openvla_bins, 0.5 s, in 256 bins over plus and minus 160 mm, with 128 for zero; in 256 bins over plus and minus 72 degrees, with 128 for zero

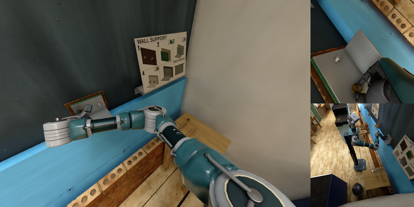R -372 51 539, -63 -44 64, 38 55 75, 7, tips 15 31 125, 15 63 126, 6 43 74, -10 40 66, -22 39 59. Base. Head -32 40. Camera 1541, 0 -76 -64

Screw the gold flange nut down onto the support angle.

127 128 128 103 110 153 0 130 147 120 131 110 120 128 128 125 128 128 126 129 128 125 128 128 128 128 128
